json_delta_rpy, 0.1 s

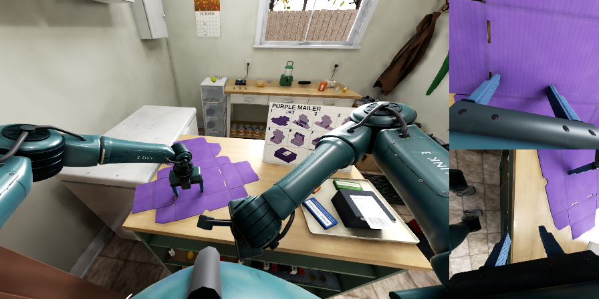R 297 -61 110, 35 3 -94, 93 9 35, 55. L 505 103 15, 4 0 -100, 10 -100 0, 90. Base. Camera 115 -8 541, 78 -7 -63, -9 -100 0

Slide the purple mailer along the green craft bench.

{"left": {"position": {"x": -5.8, "y": -0.6, "z": 0.9}, "rotation": {"roll": 0.0, "pitch": 0.7, "yaw": -0.2}}}
